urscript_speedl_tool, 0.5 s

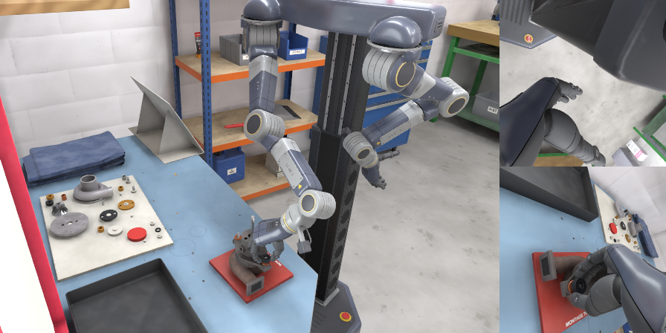R 68 768 831, 2 98 20, -100 0 9, 20, tips 14 29 125, 24 64 125, 7 63 125, -10 41 60, -22 40 55. L 490 679 1193, 89 14 42, 23 -96 -17, 96, tips 15 12 123, 21 -106 124, 4 -106 125, -13 -107 122, -28 -104 102. Base. Camera 869, 2 50 86, 100 -3 0

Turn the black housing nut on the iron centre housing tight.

speedl(in_tool([0.001, 0.001, 0.000, -0.25, 0.00, -1.22]), a=5) # right
rq_move(183) # right
set_thumb([-0.003, -0.013, 0.001]) # right
set_index([0.000, 0.009, 0.001]) # right
set_middle([-0.002, 0.008, 0.001]) # right
set_ring([0.000, 0.000, -0.003]) # right
set_little([0.000, 0.002, -0.003]) # right
speedl(in_tool([0.000, 0.000, 0.000, 0.00, 0.00, 0.00]), a=5) # left
rq_move(0) # left
set_thumb([0.000, 0.000, 0.000]) # left
set_index([0.000, 0.000, 0.000]) # left
set_middle([0.000, 0.000, 0.000]) # left
set_ring([0.000, 0.000, 0.000]) # left
set_little([0.000, 0.000, 0.000]) # left
set_base([0.000, 0.000, 0.000])
